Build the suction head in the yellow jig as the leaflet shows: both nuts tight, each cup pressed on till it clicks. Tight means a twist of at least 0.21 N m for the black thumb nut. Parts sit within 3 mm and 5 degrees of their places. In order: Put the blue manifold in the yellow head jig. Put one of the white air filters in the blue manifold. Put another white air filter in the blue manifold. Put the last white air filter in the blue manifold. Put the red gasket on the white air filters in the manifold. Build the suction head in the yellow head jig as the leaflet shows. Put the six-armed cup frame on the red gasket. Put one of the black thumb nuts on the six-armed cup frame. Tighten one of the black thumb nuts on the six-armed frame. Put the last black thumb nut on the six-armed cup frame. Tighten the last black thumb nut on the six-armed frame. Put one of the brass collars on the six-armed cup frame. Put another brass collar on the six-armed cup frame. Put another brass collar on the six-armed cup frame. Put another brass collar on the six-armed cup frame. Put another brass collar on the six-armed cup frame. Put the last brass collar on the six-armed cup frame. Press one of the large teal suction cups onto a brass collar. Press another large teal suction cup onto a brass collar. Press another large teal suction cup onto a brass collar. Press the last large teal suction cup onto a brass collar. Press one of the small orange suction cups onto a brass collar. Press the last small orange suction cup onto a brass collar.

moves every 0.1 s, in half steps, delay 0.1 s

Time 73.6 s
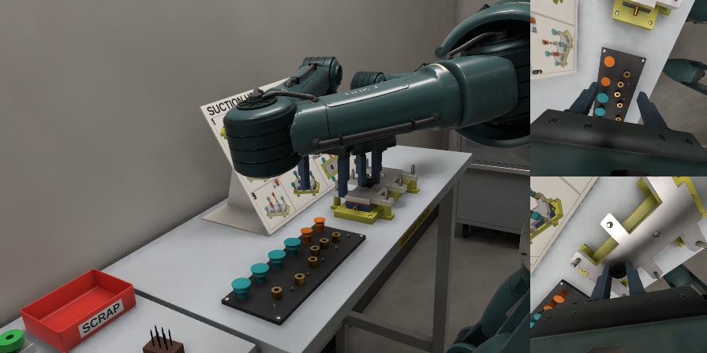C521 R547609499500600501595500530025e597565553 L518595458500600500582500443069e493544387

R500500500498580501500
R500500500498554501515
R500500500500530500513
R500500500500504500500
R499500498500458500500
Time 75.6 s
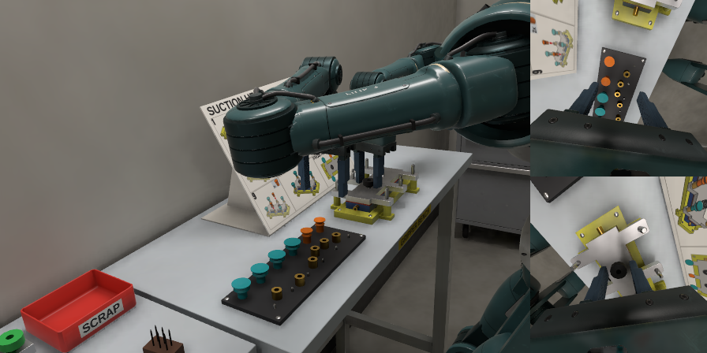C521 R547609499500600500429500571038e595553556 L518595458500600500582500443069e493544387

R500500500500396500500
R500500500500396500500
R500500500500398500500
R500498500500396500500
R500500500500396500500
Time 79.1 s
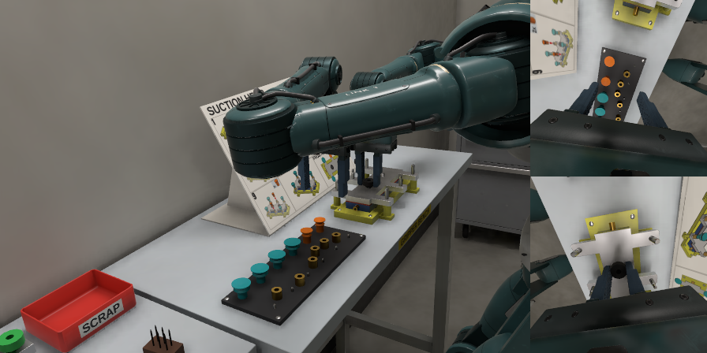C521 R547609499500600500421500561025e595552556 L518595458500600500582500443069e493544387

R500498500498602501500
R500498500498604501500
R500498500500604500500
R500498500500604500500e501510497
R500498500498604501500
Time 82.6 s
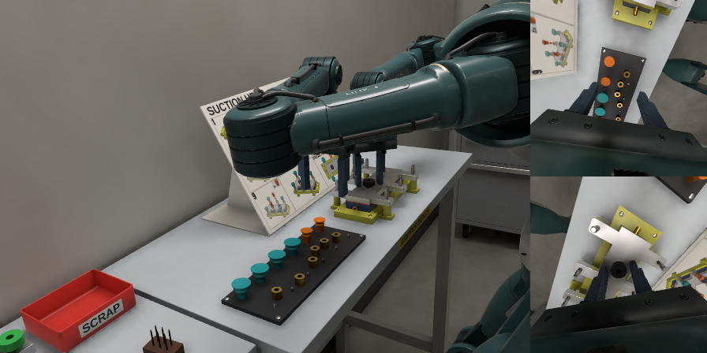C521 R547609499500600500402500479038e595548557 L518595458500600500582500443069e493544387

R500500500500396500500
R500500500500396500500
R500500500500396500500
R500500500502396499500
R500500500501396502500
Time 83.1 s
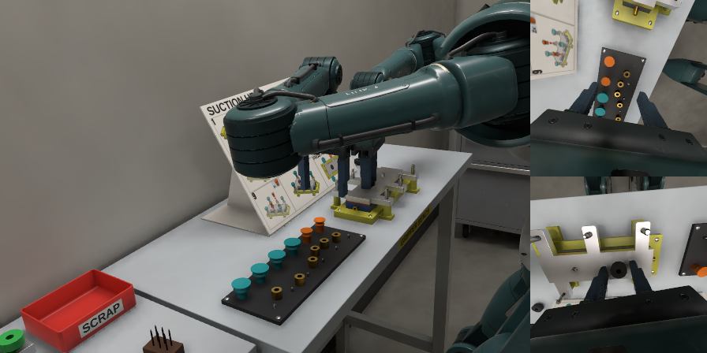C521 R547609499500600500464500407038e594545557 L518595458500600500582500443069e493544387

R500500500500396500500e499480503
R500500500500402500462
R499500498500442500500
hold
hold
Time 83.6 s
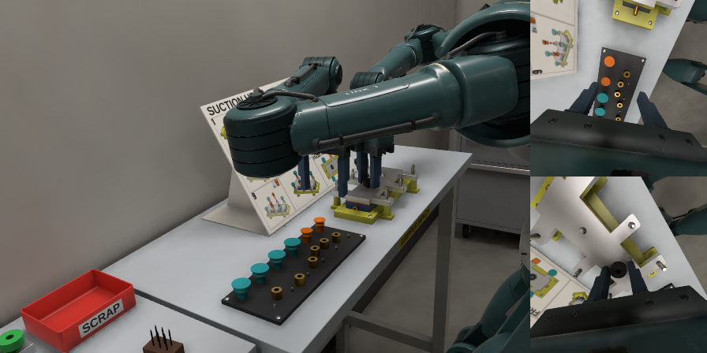C521 R547609499500600500546500411027e593542557 L518595458500600500582500443069e493544387

hold
hold
hold
R500500500500544500500
R500500500500588500500
R500500500500604500500
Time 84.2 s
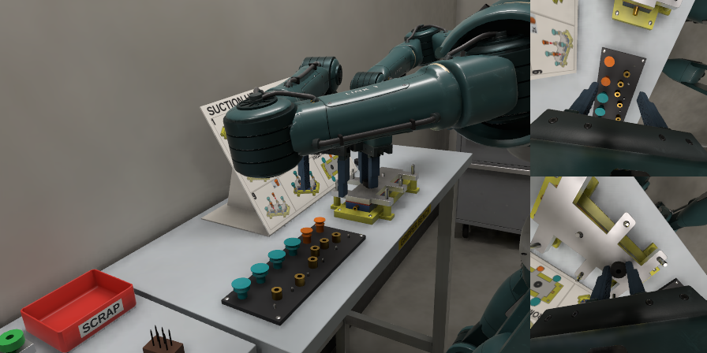C521 R547609499500600500525500403026e593542557 L518595458500600500582500443069e493544387

R500500500500604500500
R500500500500604500500
R500500500500604500500
R500500500498604501500
R500500500498602501500
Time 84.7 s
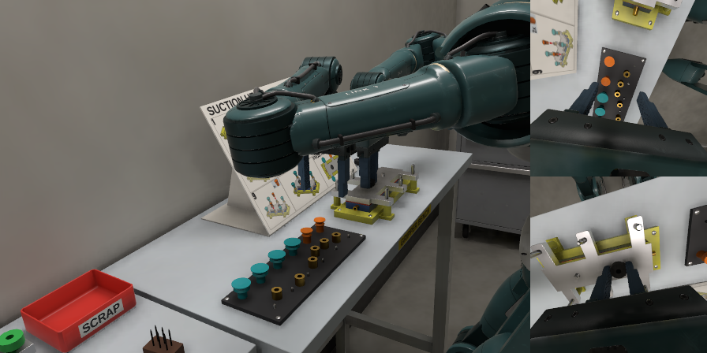C521 R547609499500600500433500426026e594546557 L518595458500600500582500443069e493544387

R500500500500602500500
R500500500500604500500
R500500500498604501500
R500500500498604501500
R500500500500604500500e499506498
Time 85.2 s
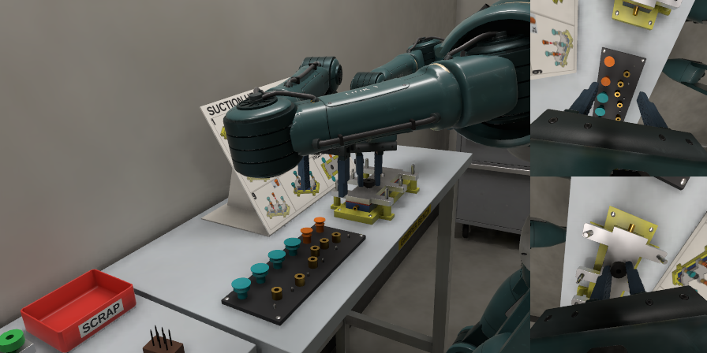C521 R547609499500600500401500516026e595550557 L518595458500600500582500443069e493544387

R500500500500602500500
R500500500500602500500
R500500500500604500500
R500500500498604501500
R500500500498604501500
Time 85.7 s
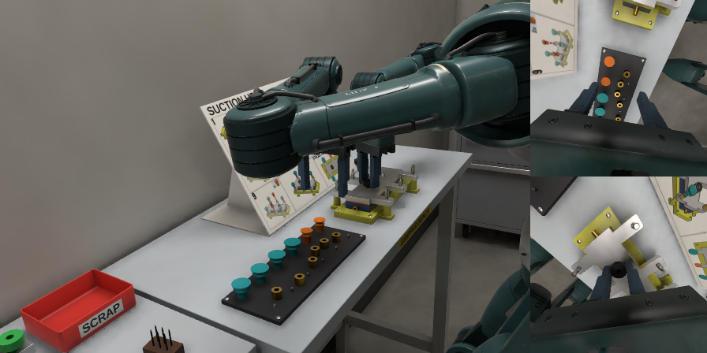C521 R547609499500600500459500591026e595553556 L518594458500600500582500443069e493544387

R498500501500604500500
R498500501499604498500
R498498501498604501500
R500498500500602500500
R500498500500604500500
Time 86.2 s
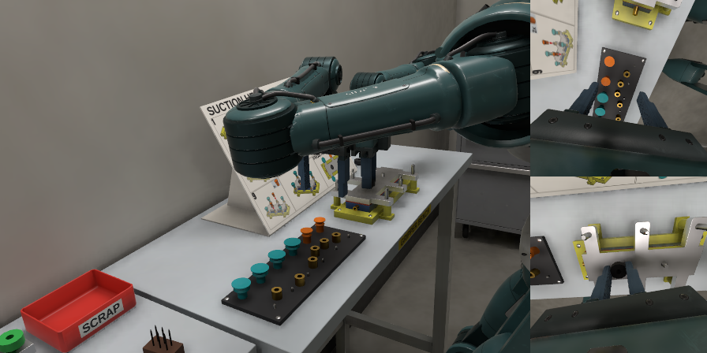C521 R547609499500600500554500584025e597558555 L518595458500600500582500443069e493544387

R500498500500604500500
R500498500500604500500
R500498500500602500500
R500498500498602501500
R500498500498598501514e504516494
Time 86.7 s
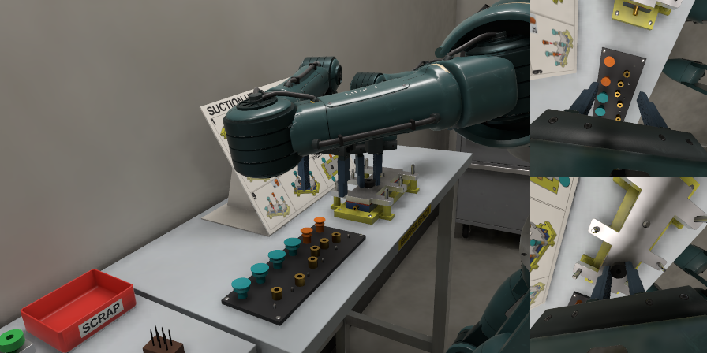C521 R547609499500600500600500502025e597564553 L518595458500600500582500443069e493544387

R500498500500562500513
R500498500500516500500
R499500498500462500500
R500500500500418500500
R500502500500398500500
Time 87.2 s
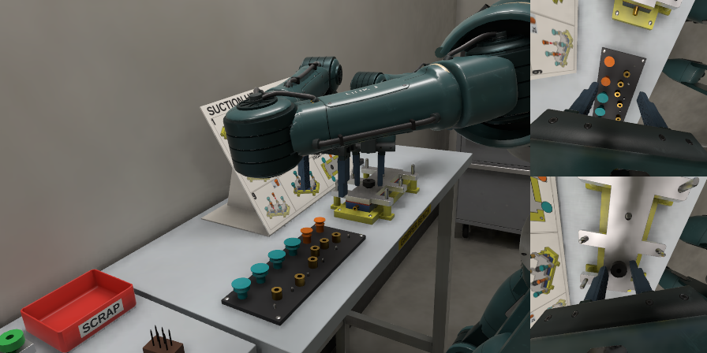C521 R547609499500600500599500486038e598566553 L518595458500600500582500443069e493544387

R500502500500396500500
R500500500500396500500
R500500500500394500500
R502500499500396500500
R500500500500396500500
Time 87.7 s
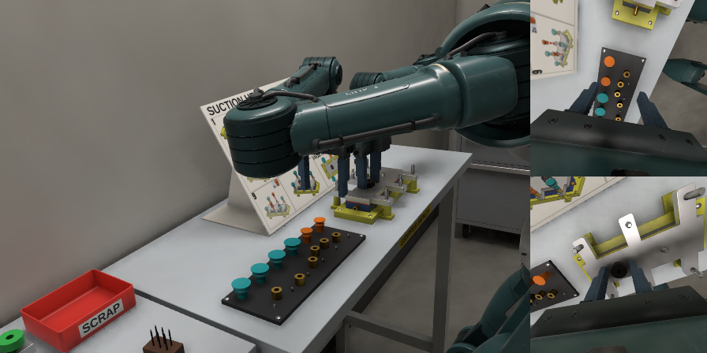C521 R547609499500600500565500576038e597560555 L518595458500600500582500443069e493544387

R500500500501396502500
R500500500501396502500
R500500500502396499500
R500498500500396500500
R500498500500396500500
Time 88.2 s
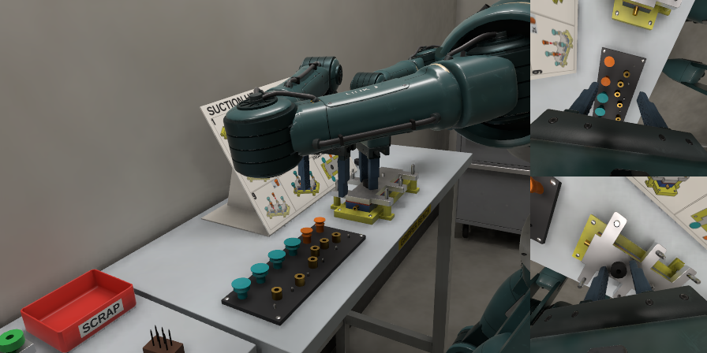C521 R547609499500600500472500596038e596555556 L518595458500600500582500443069e493544387

R500500500500396500500
R499500498500396500500
R500500500500396500500
R500500500500396500500e497478503
R500500500500396500500
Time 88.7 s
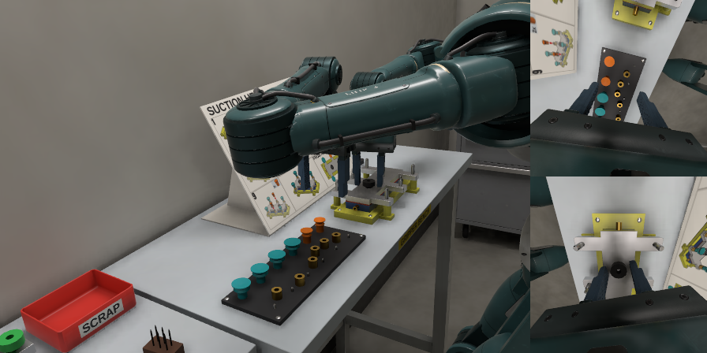C521 R547609499500600500404500529038e595551556 L518595458500600500582500443069e493544387

R500500500500396500500
R500500500500396500500
R501500502500396500500
R500500500500396500500
R500500500500396500500
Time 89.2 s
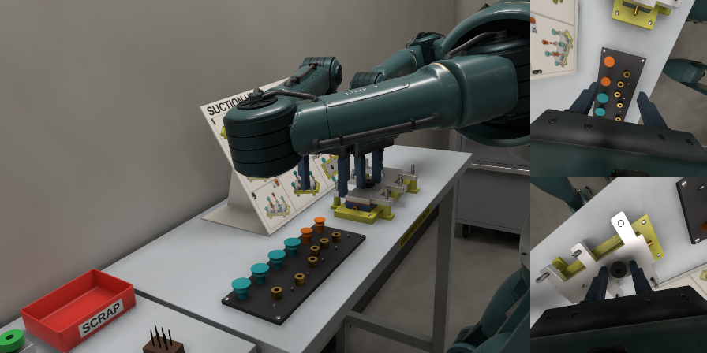C521 R547609499500600500424500435038e594547557 L518595458500600500582500443069e493544387

R500500500501396502500
R500500500501396502500
R500500500502396499500
R500500500502398499500
R500500500500404500462
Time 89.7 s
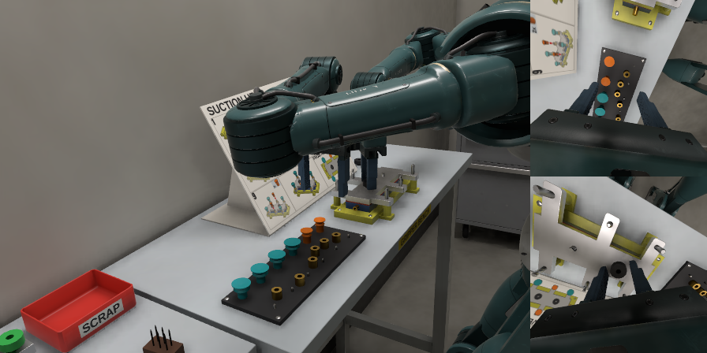C521 R547609499500600500514500401038e594544557 L518595458500600500582500443069e493544387

R500500500500442500500
R500502500
R500502500500500500500
hold
hold
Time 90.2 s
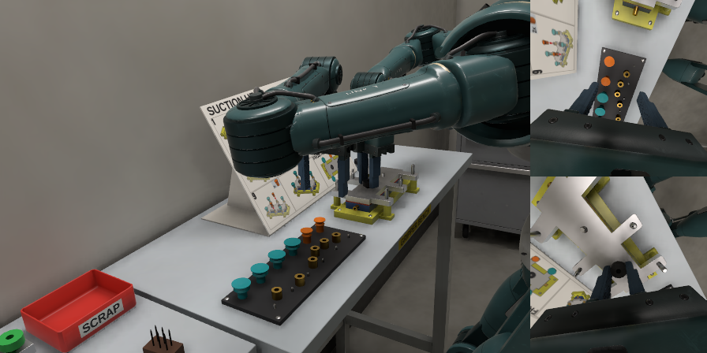C521 R547609499500600500547500412025e593542557 L518594458500600500582500443069e493544387

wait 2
R500502500500544500500
R500502500500588500500
R500502500500602500500
R500502500500604500500e503504503
R500502500498606501500
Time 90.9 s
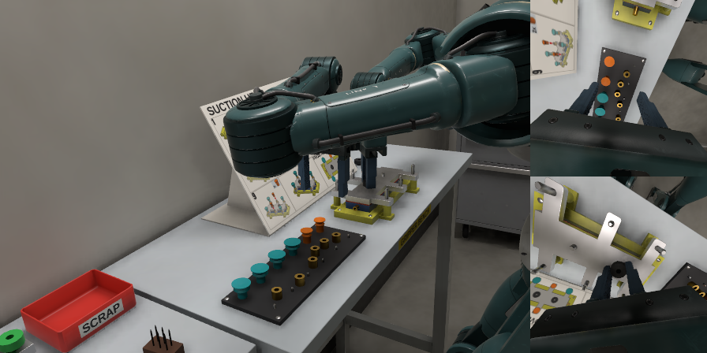C521 R547609499500600500497500400025e593544557 L518595458500600500582500443069e493544387

R500502500498606501500
R500502500498604501500
R500502500498604501500
R500502500498604501500
R500502500498604501500
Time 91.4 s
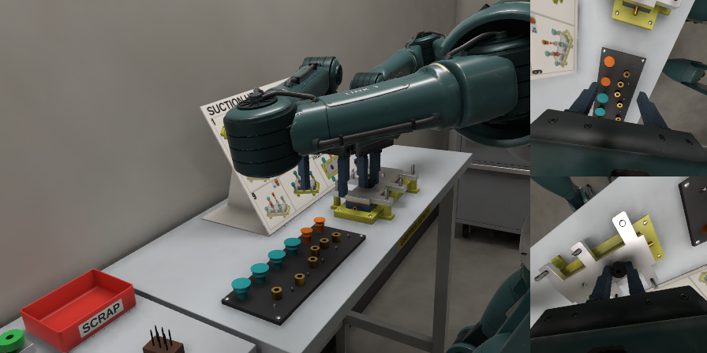C521 R547609499500600501414500449025e594547557 L518595458500600500582500443069e493544387

R500502500498604501500
R499500498498602501500
R499500498498604501500
R499500498498604501500
R499500498500604500500
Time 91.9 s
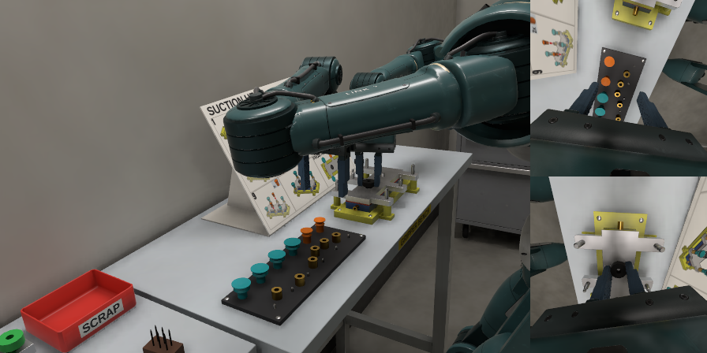C521 R547609499500600500410500543025e595551556 L518595458500600500582500443069e493544387

R500500500500602500500
R500500500498604501500
R500500500500604500500e504514499
R498500501500604500500
R498500501500604500500
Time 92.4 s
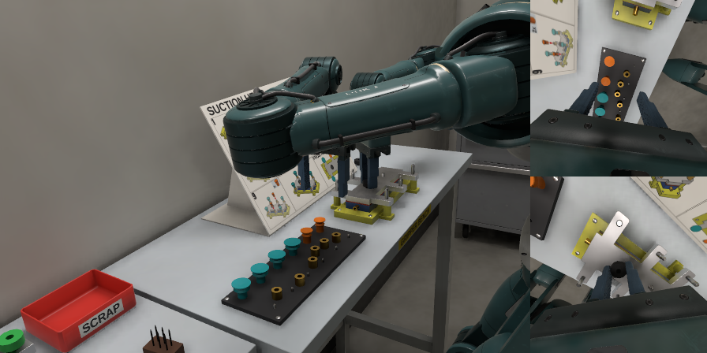C521 R547609499500600500487500599025e596555556 L518595458500600500582500443069e493544387

R498500501500604500500
R498500501500604500500
R498500501500604500500
R498500501500604500500
R498500501500604500500
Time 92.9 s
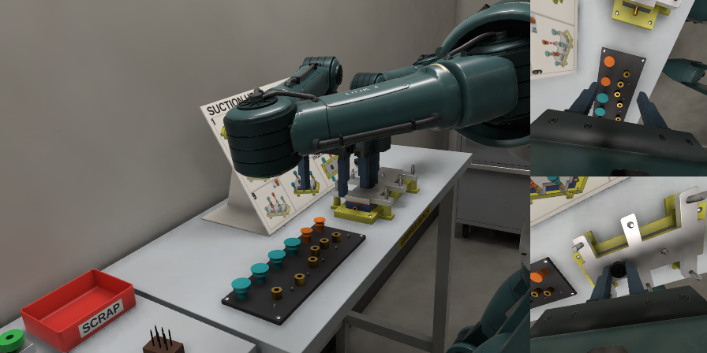C521 R547609499500600500576500565025e597561554 L518594458500600500582500443069e493544387

R498500501500604500500e503514497
R498500501500604500500
R498500501500596500515
R500500500500562500513
R502500499500516500500
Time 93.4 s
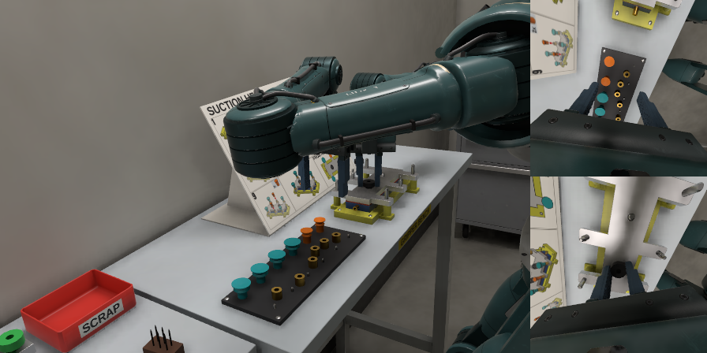C521 R547609499500600500597500474029e598566553 L518595458500600500582500443069e493544387

R500500500500458500500
R500500500500412500500
R500500500500396500500
R500500500500392500500
R500500500500390500500
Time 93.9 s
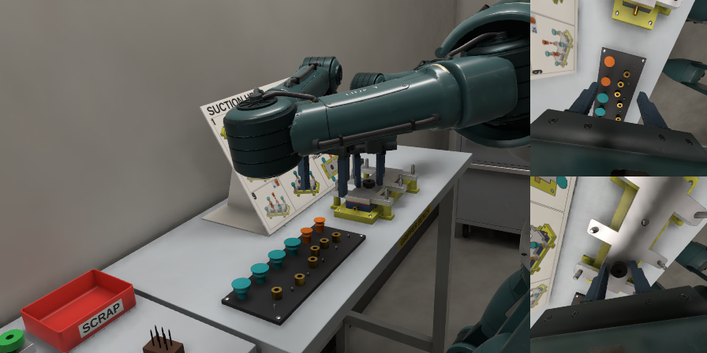C521 R547609499500600500598500518038e597563554 L518595458500600500582500443069e493544387

R500500500500392500500
R500500500500392500500
R500500500501392502500
R500500500501390502500
R500500500500390500500
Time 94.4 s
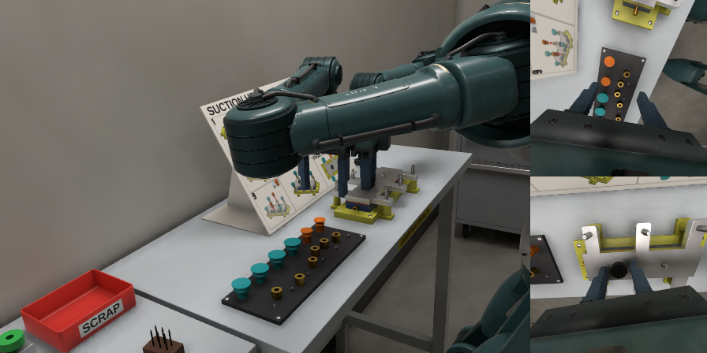C521 R547609499500600500544500590038e596558555 L518595458500600500582500443069e493544387

R500500500500392500500
R500500500500392500500
R502500499502392499500
R500500500500392500500
R500500500500392500500
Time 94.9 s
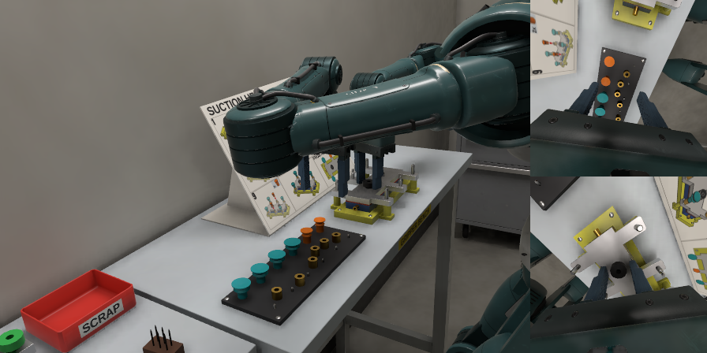C521 R547609499500600500436500577038e595553556 L518595458500600500582500443069e493544387

R501500502500392500500
R500498500500390500500e497478503
R500500500500392500500
R499500498500392500500
R500500500500390500500
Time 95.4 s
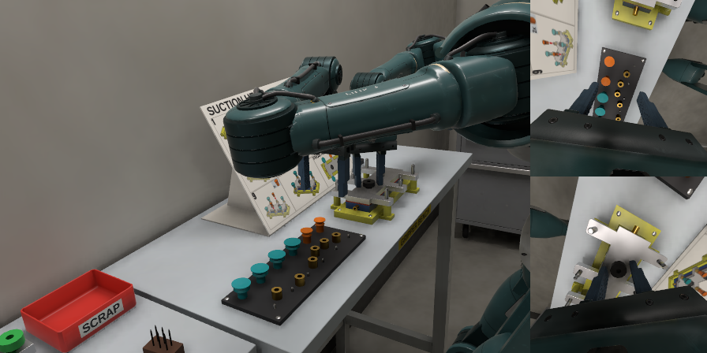C521 R547609499500600500401500484038e594548557 L518594458500600500582500443069e493544387

R500500500500392500500
R500500500500392500500
R500500500500390500500
R500500500500392500500
R500500500500392500500
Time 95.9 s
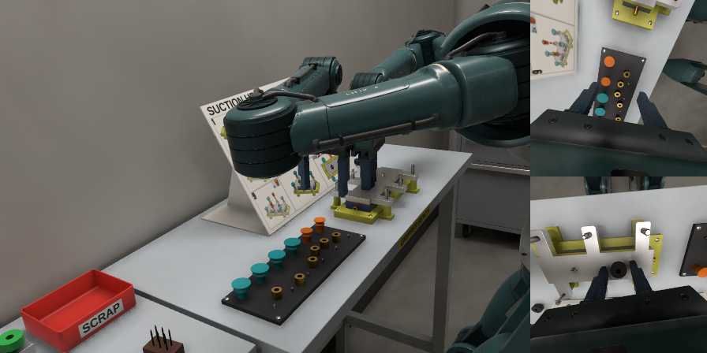C521 R547609499500600500465500406038e594545557 L518595458500600500582500443069e493544387

R500500500501390502500
R500500500501392502500
R500500500502400499462
R500500500502440499500
R500502500500482500500
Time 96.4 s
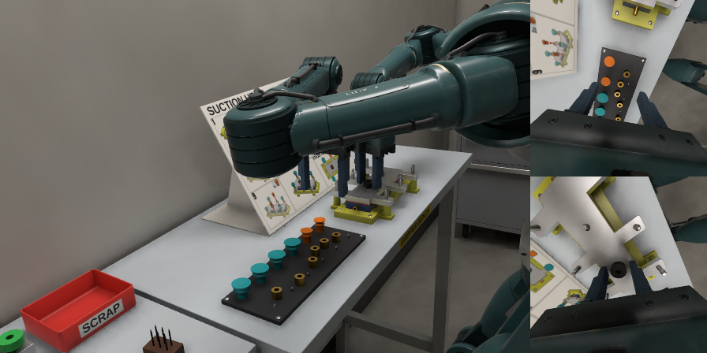C521 R547609499499600500553500415038e593542557 L518595458500600500582500443069e493544387

hold
hold
R500502500500542500500e500500500
R500502500500584500500
R500502500500596500500
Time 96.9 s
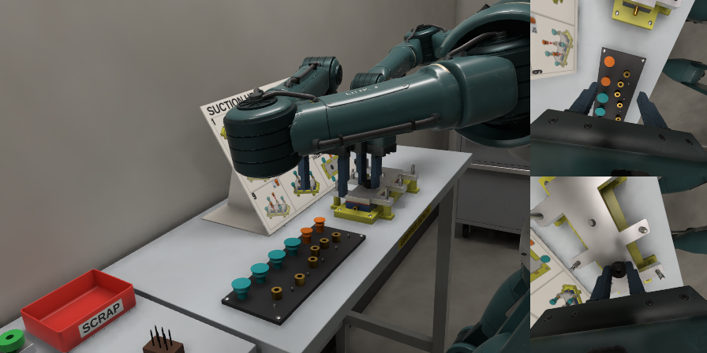C521 R547609499500600500557500418025e593542557 L518594458500600500582500443069e493544387

R500502500500598500500
R500502500498598501500
R500500500498598501500
R500500500498598501500
R500500500498598501500
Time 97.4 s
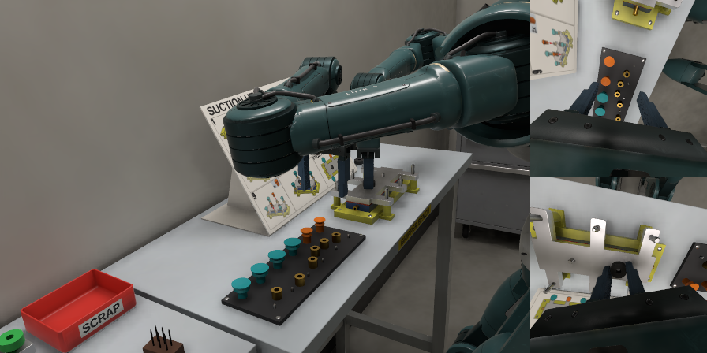C521 R547609499500600501477500403025e594545557 L518595458500600500582500443069e493544387

R500500500498596501500e503504501
R500500500498598501500
R500500500498598501500
R500500500498598501500
R499500498498598501500
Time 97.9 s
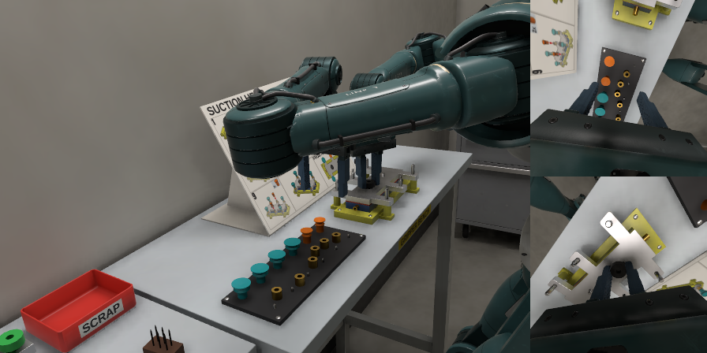C521 R547609499500600501405500470025e594547557 L518595458500600500582500443069e493544387

R499500498498598501500
R499500498499596503500
R499500498499596503500
R500500500498598501500
R500500500499596503500
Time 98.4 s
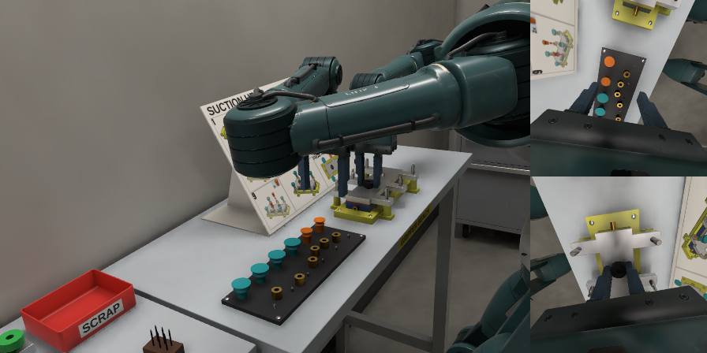C521 R547610499500600500419500558025e595551556 L518595458500600500582500443069e493544387

R498500501501580502500
R498500501500566500500
R498500501500558500500
R500500500500556500500
R498500501500558500500
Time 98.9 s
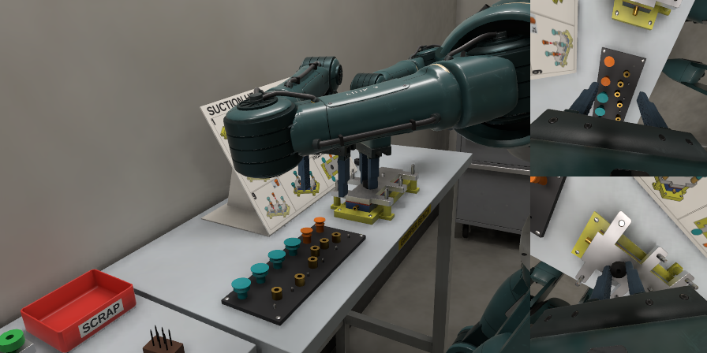C521 R547610499500600500479500598025e596555556 L518594458500600500582500443069e493544387

R498500501500558500500
R498500501500558500500
R498500501500558500500
R498500501500558500500
R498500501498558501500
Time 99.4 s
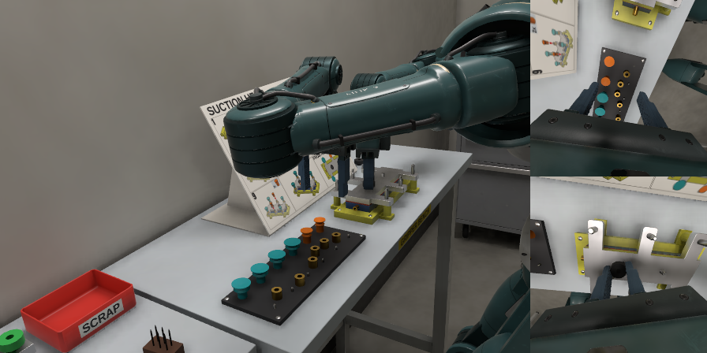C521 R547610499500600500528500596025e596558555 L518594458500600500582500443069e493544387

R498500501498558501500
R498500501500556500500e502504499
R500500500500544500500
R500500500500488500500
hold
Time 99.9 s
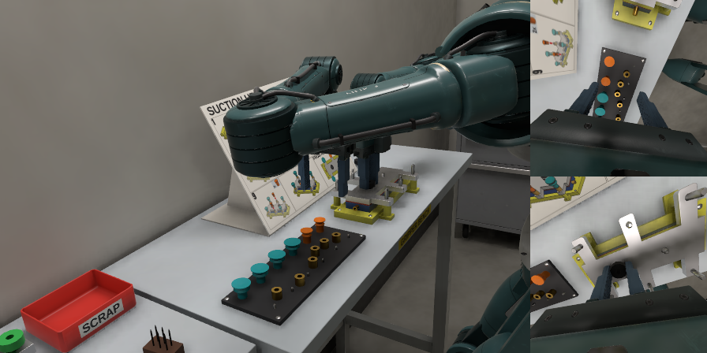C521 R547610499500600500573500568025e597560555 L518594458500600500582500443069e493544387

hold
hold
hold
R500500500500514500500
R500500500500526500500
R500500500500520500500
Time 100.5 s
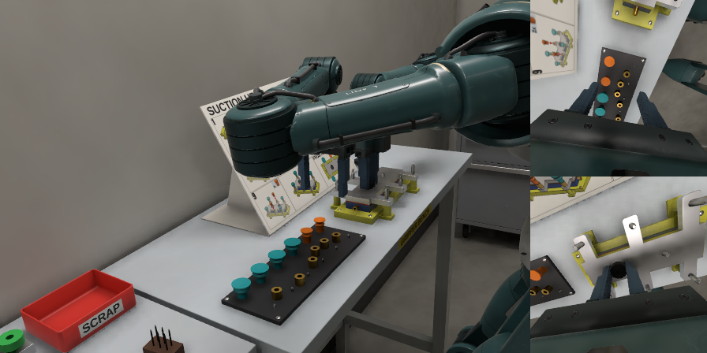C521 R547610499500600500568500573025e597560555 L518595458500600500582500443069e493544387

hold
hold
R500500500500504500516
hold
hold
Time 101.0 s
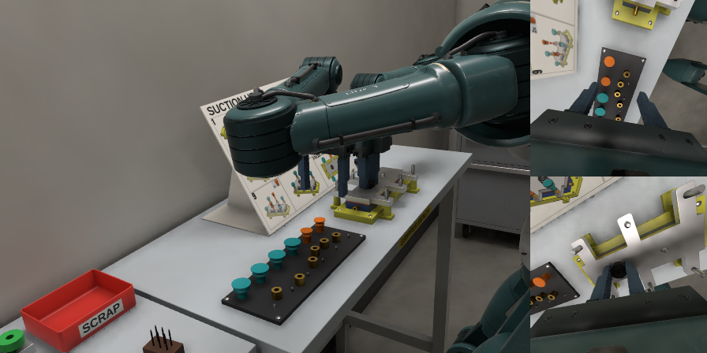C521 R547610499500600500574500567026e597560555 L518595458500600500582500443069e493544387

hold
R500500500500496500500 L500502500500500500461
R500500500500468500500 L506516498
R500500500500436500500 L511536496
R500500500500414500500 L519562495
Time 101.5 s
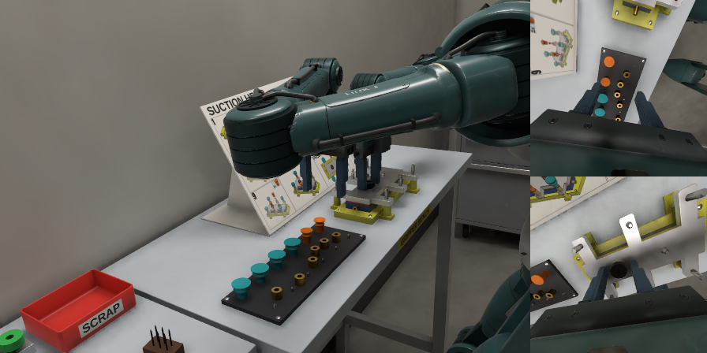C521 R547610499500600500571500570041e597560555 L518595458500600500582500443061e494545387

R500500500500402500500 L525580493
R500500500500406500500 L518570496
R500498500500422500500 L508546499
R503486503500454500500 L502524499
R508474510500482500500
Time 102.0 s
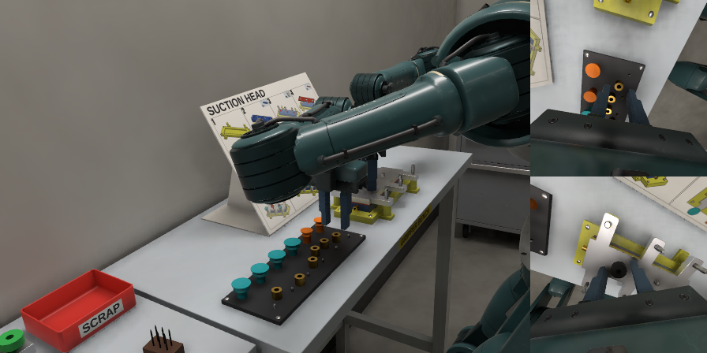C521 R547610499500600500491500600041e596556556 L523613456500600500582500443030e495553387

R522472530500486500500
R539478554500480500500
R553484574500472500500
R561490584500466500500
R562496588500464500500
